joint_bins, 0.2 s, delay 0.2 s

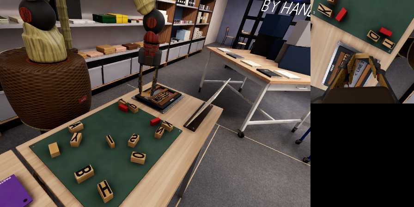R joints -5 10 35 98 -1 37 84, 539 43 81, 0 -2 -100, -98 -22 1, 41. Torso joints 255. Base. Camera 745 -567 411, -21 82 -53, 94 32 12

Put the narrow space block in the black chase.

113 145 122 108 126 136 177 76 128 128 128 128
